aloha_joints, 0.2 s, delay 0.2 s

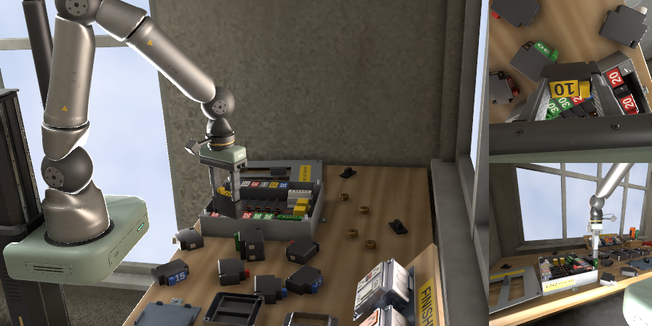R joints 3 10 24 130 -6 41 -39, 379 119 148, 0 0 -100, -90 43 0, 49. Torso joints 549. Camera 779 -1079 703, -26 90 -36, 97 25 -7
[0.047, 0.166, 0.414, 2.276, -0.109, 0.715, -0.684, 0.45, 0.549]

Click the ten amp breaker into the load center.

[-0.017, 0.317, 0.570, 2.107, -0.243, 0.780, -1.201, 0.36, 0.549]
